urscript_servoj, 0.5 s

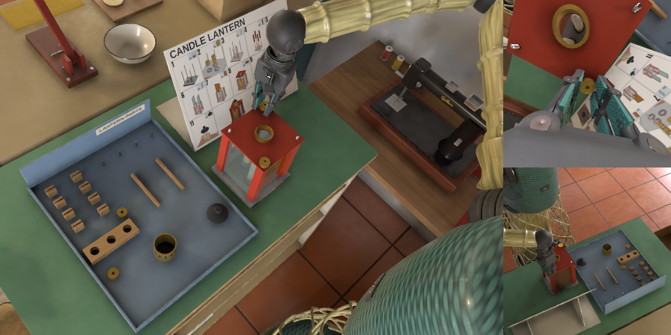R joints 119 58 59 119 -80 -78 -39, 636 -280 215, 0 0 -100, 100 8 0, 23. Torso joints 725. Base. Camera 356 395 1056, 19 -50 -85, -79 -59 17
servoj([2.0732, 1.0149, 1.0304, 2.0808, -1.3954, -1.3633, -0.6757])
rq_move(202)
set_torso([0.725])
set_base([0.000, 0.000, 0.0000])

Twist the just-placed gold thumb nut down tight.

servoj([2.1041, 1.0006, 0.9902, 2.0770, -1.3793, -1.3335, 0.3349])
rq_move(215)
set_base([0.000, 0.000, 0.0005])
